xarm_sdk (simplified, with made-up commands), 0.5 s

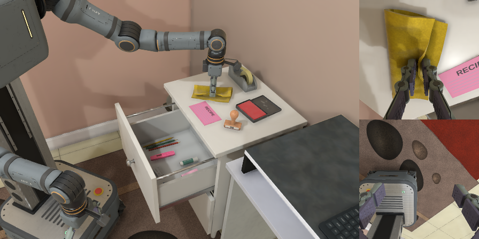R 422 -216 184, 0 0 -100, 0 -100 0, 106. L 569 463 293, 0 0 -100, 35 -94 0, 10. Camera 870 -521 1048, -31 68 -67, 91 41 0
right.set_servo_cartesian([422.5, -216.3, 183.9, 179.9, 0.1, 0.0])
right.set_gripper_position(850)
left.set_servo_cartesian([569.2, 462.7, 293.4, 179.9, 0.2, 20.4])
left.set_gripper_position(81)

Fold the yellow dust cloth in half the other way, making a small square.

right.set_servo_cartesian([422.5, -216.2, 184.0, 179.9, 0.1, 0.0])
left.set_servo_cartesian([567.8, 465.3, 292.9, 179.9, 0.2, 20.5])
left.set_gripper_position(45)
